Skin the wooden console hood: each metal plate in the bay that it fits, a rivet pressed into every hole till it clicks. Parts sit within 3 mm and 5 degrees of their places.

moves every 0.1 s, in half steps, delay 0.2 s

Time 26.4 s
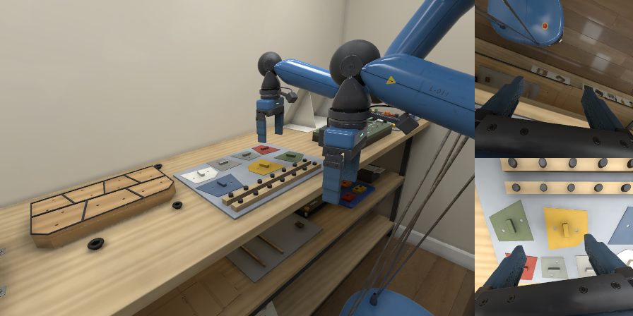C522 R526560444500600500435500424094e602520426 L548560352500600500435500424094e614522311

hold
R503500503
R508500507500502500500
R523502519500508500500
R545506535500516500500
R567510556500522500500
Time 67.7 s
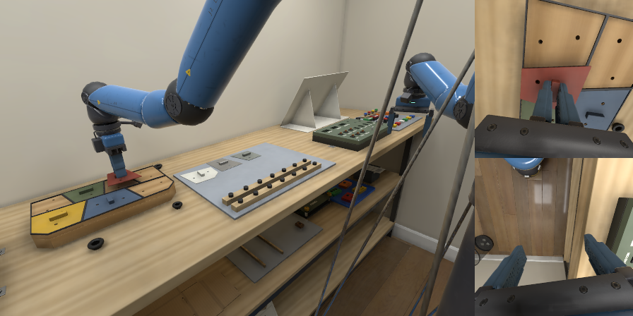C522 R649568454500600500422500562094e635530378 L407571410500600500562500422012e475513368

L500500500
hold
hold
L501504503505500498500
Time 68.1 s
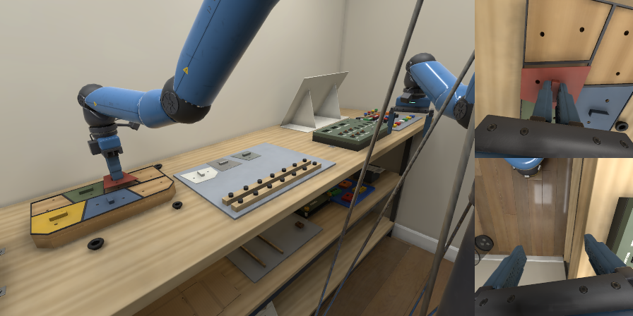C522 R649568454500600500422500562094e635530378 L406572409500600500562500422012e475512368

L501508503510500497500
L502510501510500497500
L502508501507500498500
L501506498
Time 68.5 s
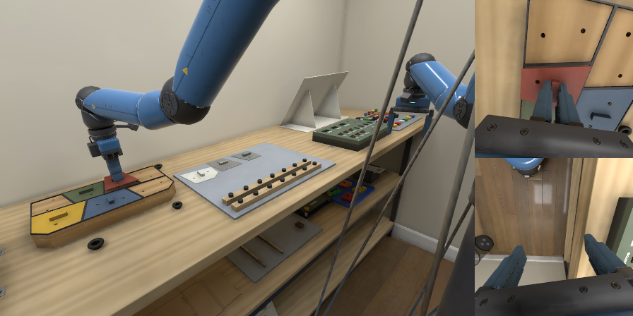C522 R649568454500600500422500562094e635530378 L406574410501600504562503422012e474512368

L499504497
L499502497497500501500
L499502496495500502500
L501504498493500502500
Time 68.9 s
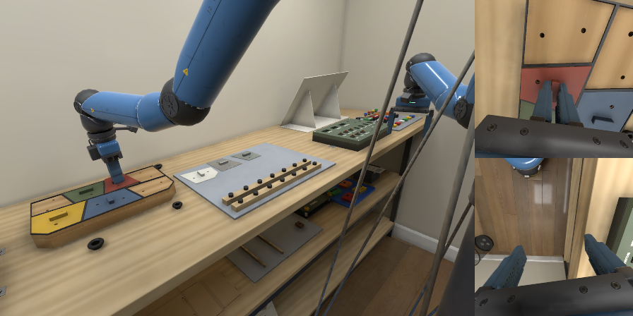C522 R649568454500600500422500562094e635530378 L406575409502600506562504422012e475513367

L500504500493500502500
L501504503494500500500
L501504503496500501500
hold
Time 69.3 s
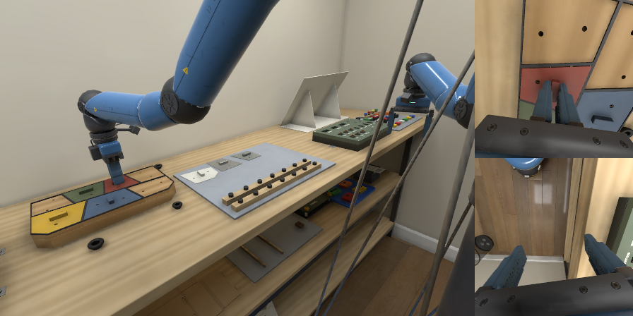C522 R649568454500600500422500562094e635530378 L406576409500600501562501422012e474512368

hold
L501502498500500500510
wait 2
L500500500
hold
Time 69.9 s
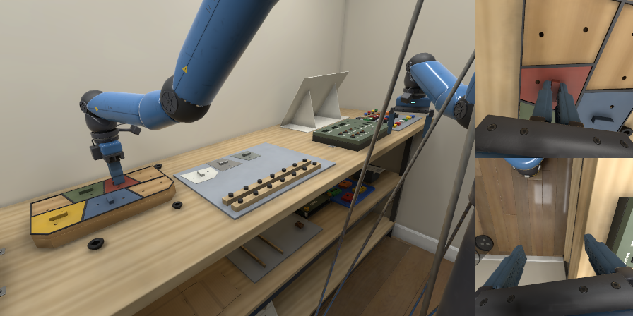C522 R649568454500600500422500562094e635530378 L406576410500600500562500422012e474512369

L500498500
hold
hold
L500494500
L500486500500500500508
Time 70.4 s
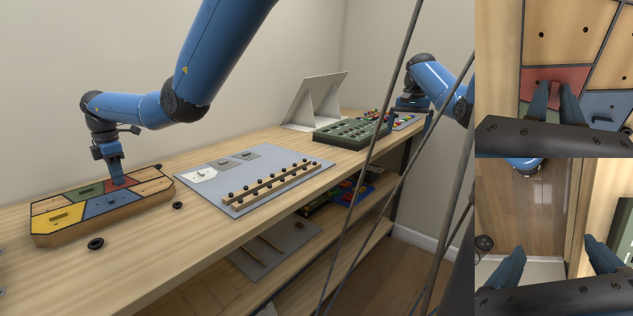C522 R649568454500600500422500562094e635530378 L406576410500600500562500422022e474512369

L508478503
L517472511
L542480526
L566492541
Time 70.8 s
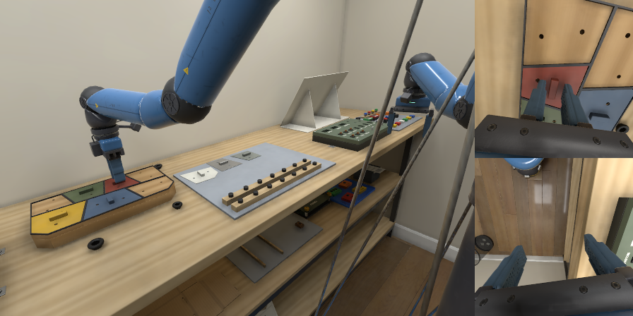C522 R649568454500600500422500562094e635530378 L407573410500600500562500422030e475512368

L588498555
L604500565
L613500569
L615500571
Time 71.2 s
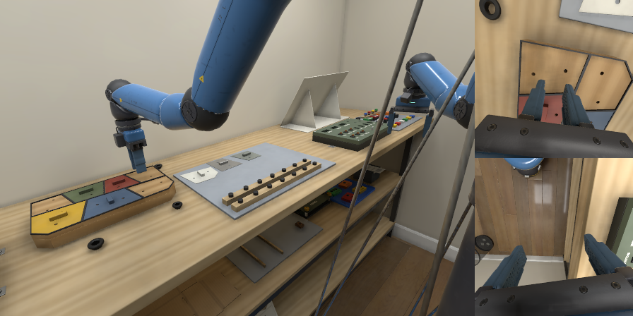C522 R649568454500600500422500562094e635530378 L423571420500600500562500422030e483517370

L615500571
L615500571
L615500571
L613500570
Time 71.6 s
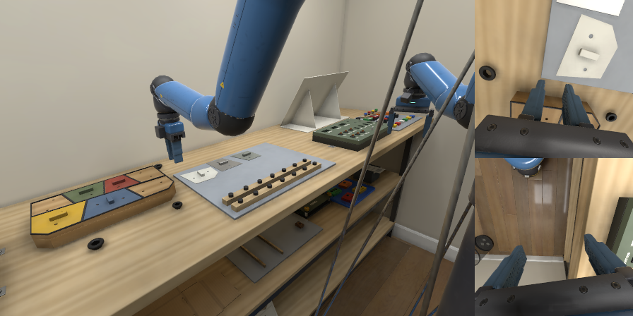C522 R649568454500600500422500562094e635530378 L448571435499600500562500422030e496521373

L613500570
L615500571
L615498571
L613500570
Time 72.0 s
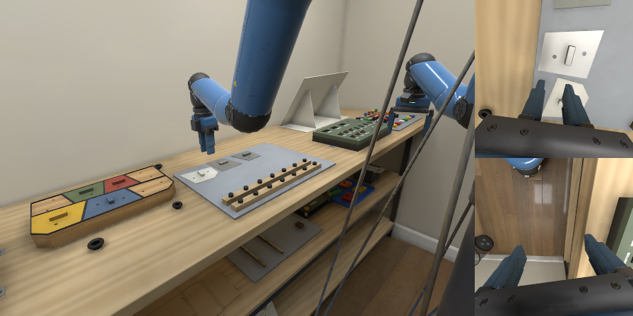C522 R649568454500600500422500562094e635530378 L473571451499600499562500422030e505522378

L604508565
L590516556
L564524540
L538528524
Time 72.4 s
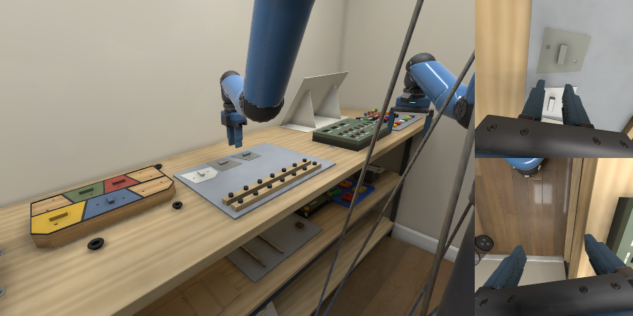C522 R650568454500600500422500562094e635530378 L497572465499600499562500422030e513519386

L517522511
L505510504
hold
hold
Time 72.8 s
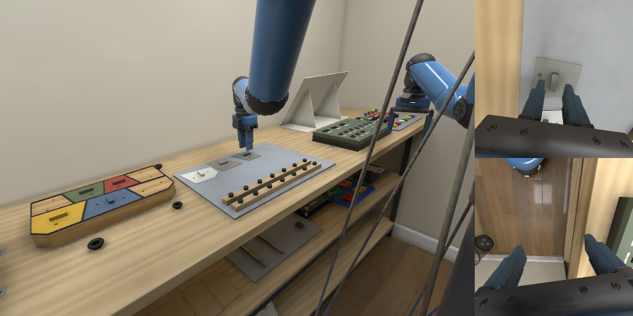C522 R649568454500600500422500562094e635530378 L505577470500600499562500422030e517516391

hold
L498512499
L498522499
L501526498
L501526498500498500470
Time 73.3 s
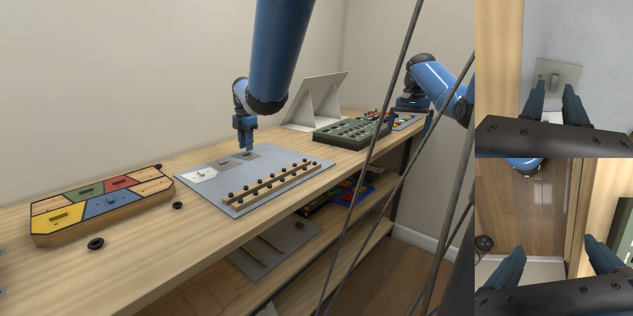C522 R650568454500600500422500562094e635530378 L505578470500600500562500422030e517516391

L500518500
L500506500
L500500500
hold
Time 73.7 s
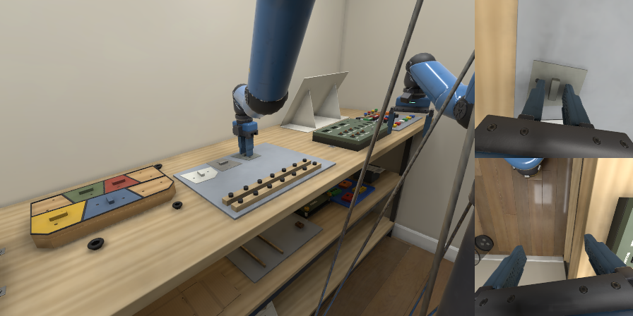C522 R649568454500600500422500562094e635530378 L505584470500600499563499422028e517515392

hold
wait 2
L500492500
L500480500
L500458500
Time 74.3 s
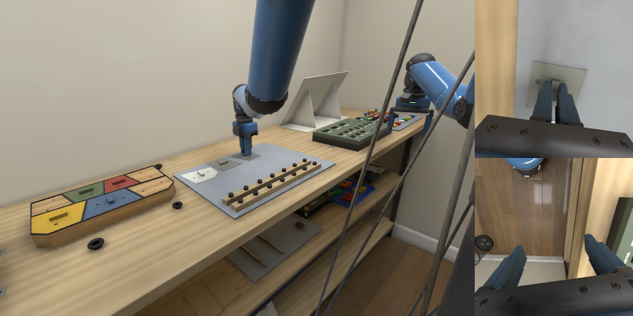C522 R649568454500600500422500562094e635530378 L505584470500600499563500422012e517515392

L501444498
L501452498
L500470500
L500486500
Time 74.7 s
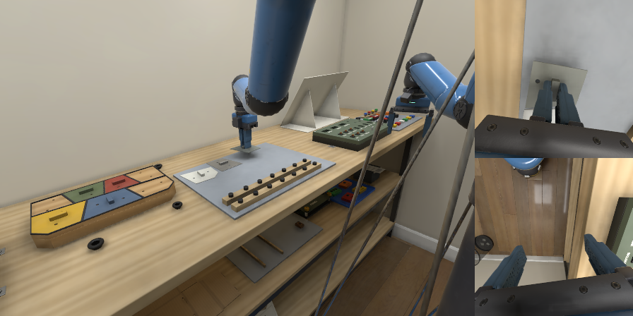C522 R649568454500600500422500562094e635530378 L505574470500600500563500422012e517516391

hold
hold
hold
B497505500
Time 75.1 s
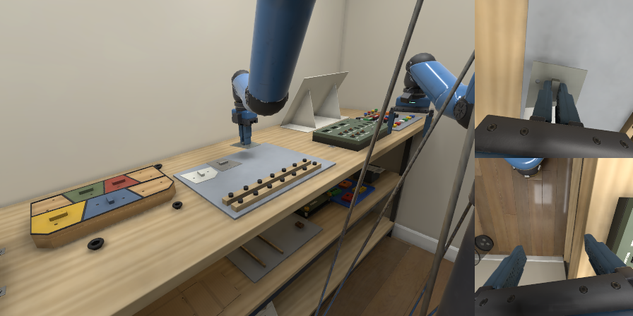C522 R649568454500600500422500562094e635530378 L505572470500600500563500422012e517516391

B492514499
B486524499
B482532499
B479538499
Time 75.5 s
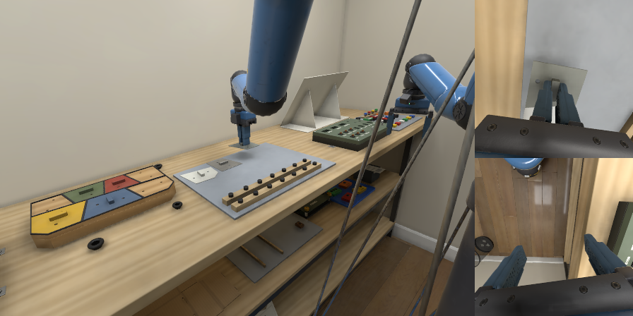C522 R647569452499600499422500563094e633530376 L503572468499600499563500422012e514516389

L493498495 B477541499
B477541499
B479538498
B481533498
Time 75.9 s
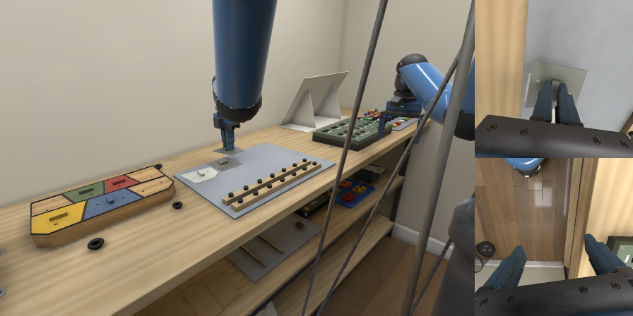C522 R631568439500600500422500563094e619530365 L486572455500600500563500422012e500516378

B485526499
B490518500
hold
hold
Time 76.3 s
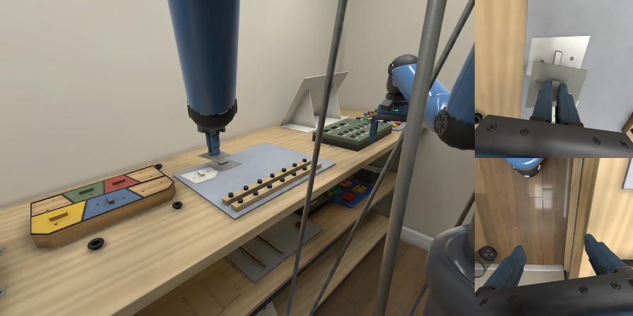C522 R619568429500600500422500563094e606530354 L475572446500600500562500422012e487516368

hold
hold
hold
hold
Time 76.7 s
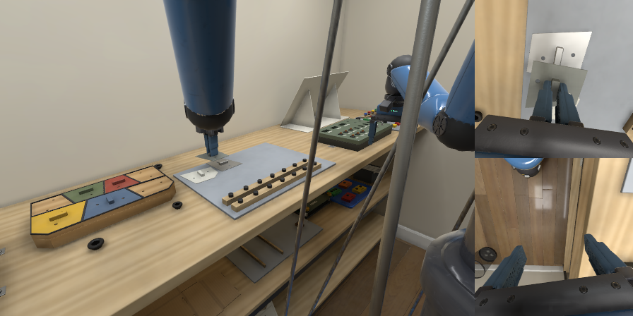C522 R619568429500600500422500563094e604530353 L475572446500600499562500422012e486516367

hold
hold
hold
hold
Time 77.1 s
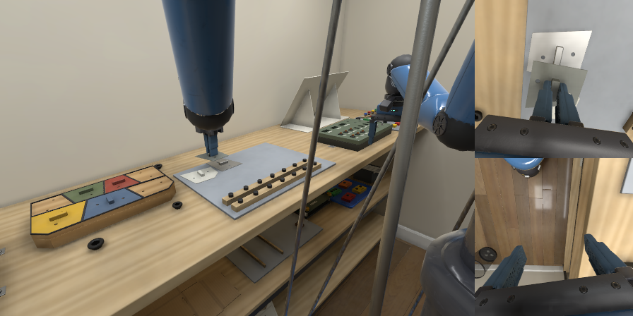C522 R619568428500600500422500563094e604530353 L474572445500600500562500422012e486516367

L497496497500504500500
L488492491500510500500
L471488481500524500500
L451488470500540500500
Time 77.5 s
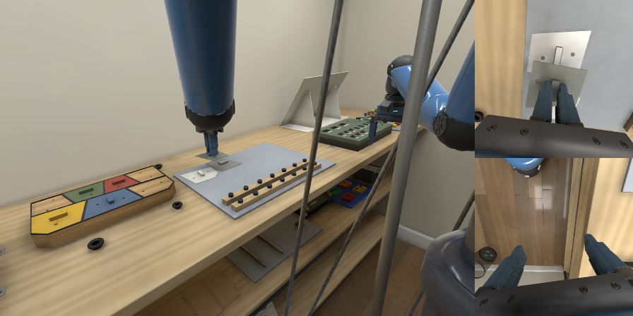C522 R619568429500600500422500563094e604530353 L474572445500600500561500420012e486516366

L432492458500558500500
L418496451500572500500
L411498447500580500500
L407498445500582500500
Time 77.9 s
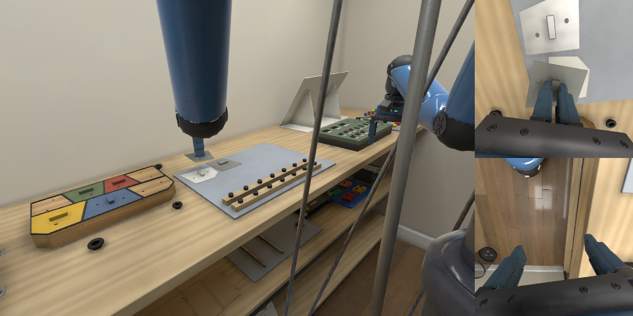C522 R619568429500600500422500563094e604530353 L462570438500600500529500404012e482519362

L406500443499582502500
L408500443499584502500
L408500443499584502500
L407498445499582502500
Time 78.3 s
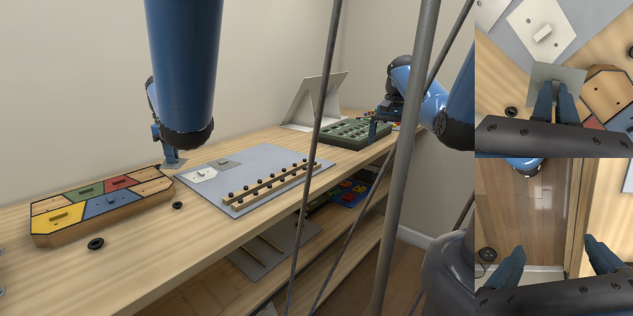C522 R619568429500600500422500563094e604530353 L441570426500600500468500405012e475521355

L408498443499582502500
L408500443500584500500
L407500445500584500500
L407498445499582502500
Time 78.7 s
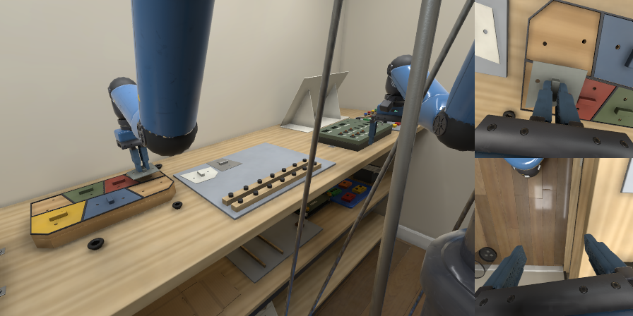C522 R619568429500600500422500563094e604530353 L418570412500600501414501449012e466522349

L408498443499582502500
L408498443499584502500
L408498443499584502500
L407498445499582502500
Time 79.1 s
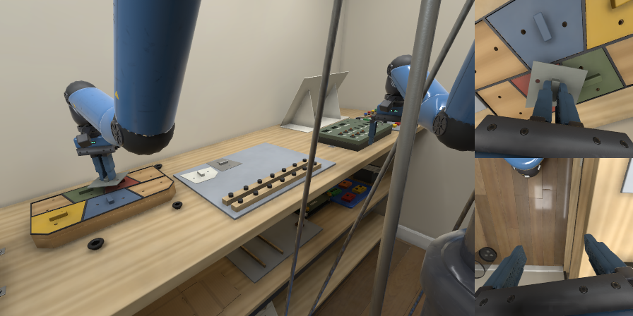C522 R619568429500600500422500563094e604530353 L400569402501600501400501501012e459520347

L411500447500578500500
L418502451500574500500
L436504460499560502500
L455508471499542502500
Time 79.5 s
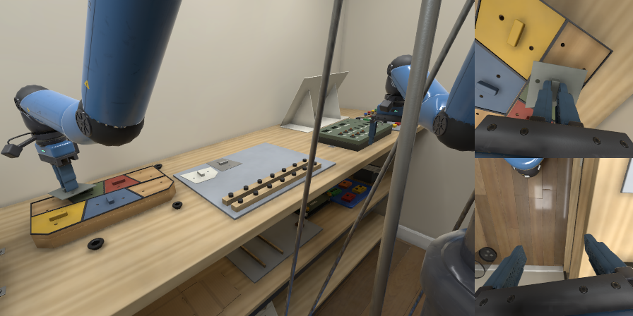C522 R619568429500600500422500563094e604530353 L380570390501600500418501558012e448514346

L478508486499522502500
L491504495502508501500
L498502499
L500500500500502500500
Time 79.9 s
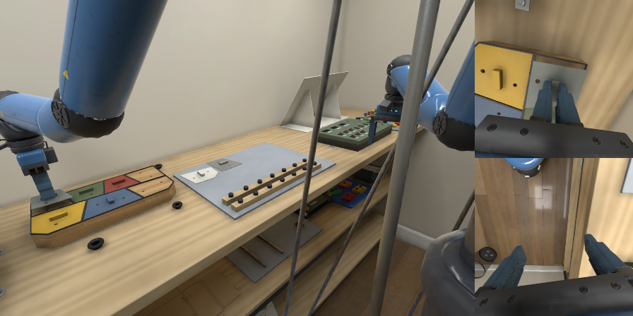C522 R619568429500600500422500563094e604530353 L372571385500600500437500577012e441510345

hold
hold
L501502498499500497500
L501504496499500496500
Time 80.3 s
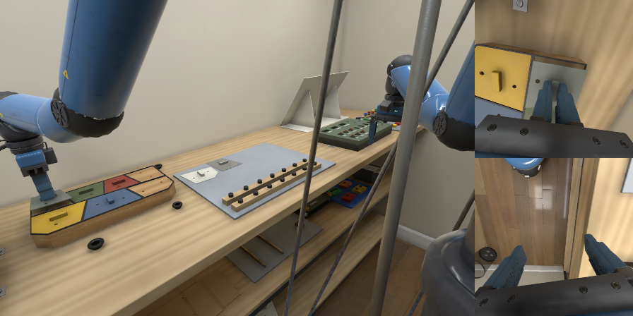C522 R619568429500600500422500563094e604530353 L371572385500600500438500578012e440510345

L501504496500498494500
L501506498500498494500
L498506499499500496500
L498508499499500496500
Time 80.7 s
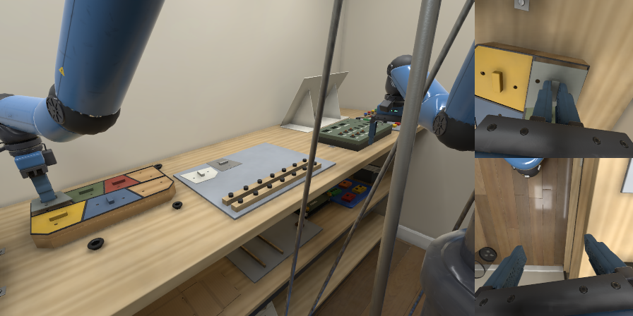C522 R619568429500600500422500563094e604530353 L372573384504600500437503578012e439509345

L498506499499500496500
L498504499
L498502499501500504500
L498502499500500506500
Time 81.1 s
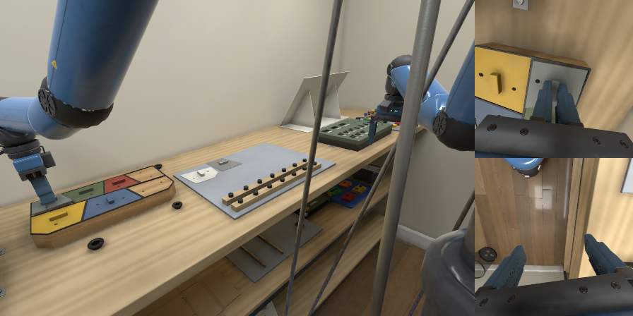C522 R619568429500600500422500563094e604530353 L371574384507600499437505578012e436506346

L500504500500500506500
L500504500502500507500
L503504499502500507500
L503504499501500504500
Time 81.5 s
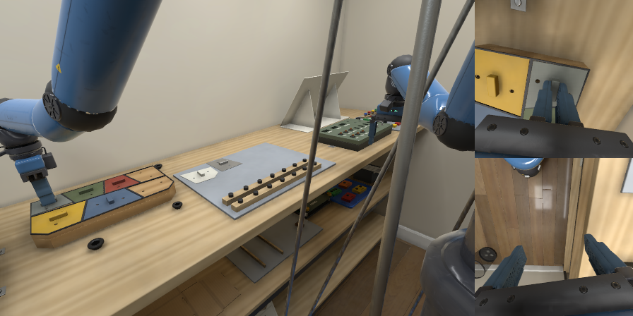C522 R619568429500600500422500563094e604530353 L371575384502600500437501578012e439508345

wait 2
L500502500500500500510
hold
L500500500
hold
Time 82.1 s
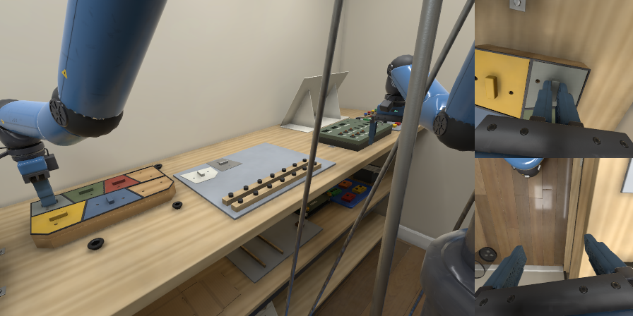C522 R619568429500600500422500563094e604530353 L371576384500600500437500578012e440510344

hold
hold
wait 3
L500494500
L502488501500500500508
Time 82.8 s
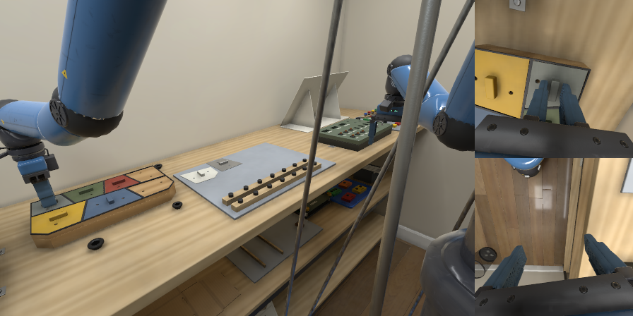C522 R619568429500600500422500563094e604530353 L371576384500600500437500578022e440510344

L504480501
L509474503500496500500
L527480514500488500500
L548492526500478500500
